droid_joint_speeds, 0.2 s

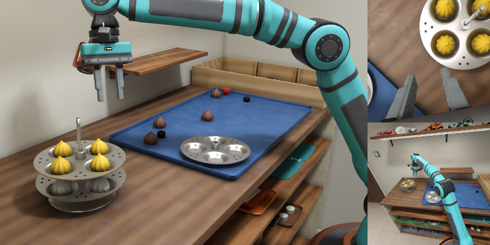R joints -49 28 57 16 100 74, 562 680 205, -26 11 -96, 39 92 0, 35. Camera -189 1239 492, 63 -69 -35, -73 -69 3

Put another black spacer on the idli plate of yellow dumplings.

[0.15, -0.22, 0.50, -0.28, -0.19, -0.82, 0.68]
